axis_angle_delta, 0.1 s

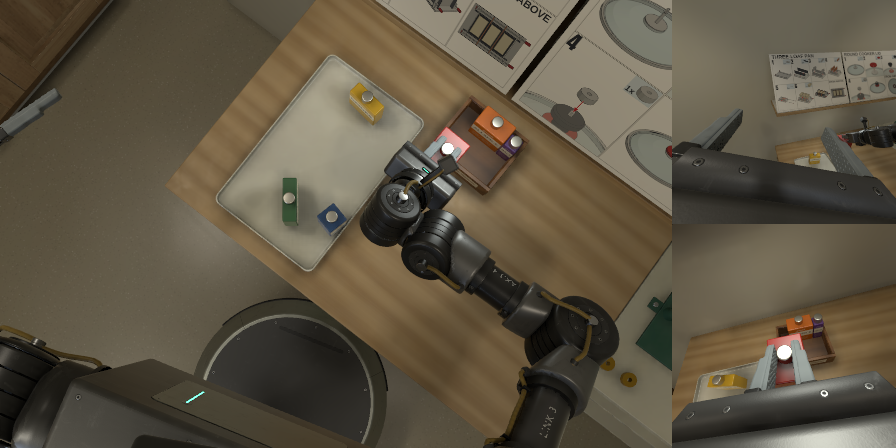R 600 -109 1024, 77 -25 -59, -31 -95 0, 21. L 420 417 1383, 86 -50 -7, -50 -83 -26, 110. Camera 285 -33 2123, 12 5 -99, 37 -93 0

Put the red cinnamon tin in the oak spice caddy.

right position: 2.0 -4.2 -0.1; rotation: -0.08 -0.85 0.52 0.1; gripper: 0.0
left position: 0.0 -0.1 0.0
